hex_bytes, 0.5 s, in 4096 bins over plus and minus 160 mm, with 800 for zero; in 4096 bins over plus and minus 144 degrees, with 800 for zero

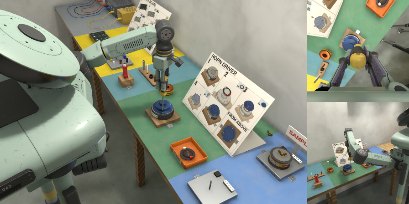R 45 695 1009, 1 100 0, -53 0 -85, 31. Base. Camera 924, 0 62 79, 100 0 0

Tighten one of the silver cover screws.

7F18068008007F699CFF5800800800
